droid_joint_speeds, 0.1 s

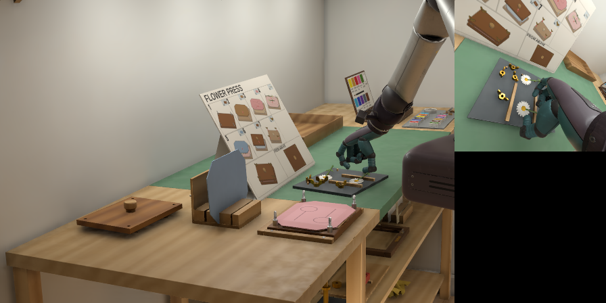R joints 46 66 10 71 47 19 -82, 609 -349 36, 1 0 -100, 100 -7 1, 28, tips 16 17 107, 16 77 107, 6 44 74, -10 40 66, -21 39 59. Torso joints 790. Base. Camera -477 1111 505, 72 -66 -22, -68 -73 -4

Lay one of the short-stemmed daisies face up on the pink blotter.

[0.23, 0.17, 0.36, 0.05, 0.05, -0.27, -0.37, 0.70, 0.000, 0.000, 0.000, 0.000, 0.000, 0.000, 0.000, 0.000, 0.000, 0.000, 0.000, 0.000, 0.000, 0.000, 0.000, 0.000, 0.000, 0.000, 0.00]
